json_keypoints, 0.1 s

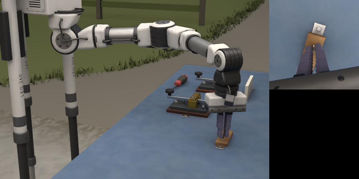R 881 -96 883, 0 0 -100, -81 -59 0, 8. Base. Camera 1183 -1183 1375, -46 83 -31, 87 49 0
{"arm": {"points": [880.6, -95.8, 1002.9, 892.0, -87.4, 883.0, 869.6, -103.7, 882.9]}, "base": [0.0, 0.0, 0.000]}

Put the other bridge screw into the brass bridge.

{"arm": {"points": [871.1, -82.8, 1028.9, 878.9, -75.7, 909.0, 863.7, -89.4, 908.9]}}
